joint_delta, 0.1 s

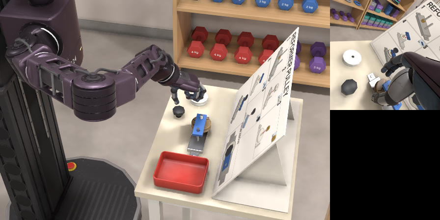R joints 109 42 -115 128 56 -53 76, 450 -40 99, 0 6 -100, 89 45 3, 44, tips 13 11 104, 20 67 106, 6 67 105, -8 33 54, -18 33 48. Torso joints 572. Base. Camera 643 -1116 1063, -17 72 -68, 98 21 -3

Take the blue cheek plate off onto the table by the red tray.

R490519504475491470549501t500500500i500500500m500500500r500501501l501500502 B500500500
